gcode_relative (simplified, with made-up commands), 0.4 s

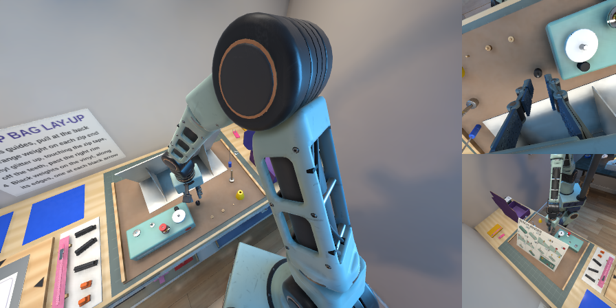R 233 394 910, 4 3 -100, -69 72 -1, 26. Base. Camera -5 158 1525, 63 19 -75, 29 -96 0

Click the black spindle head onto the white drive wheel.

G91 G1 X1.6 Y-0.2 Z-16.4 A-1.6 B2.1 C4.3 S25.8
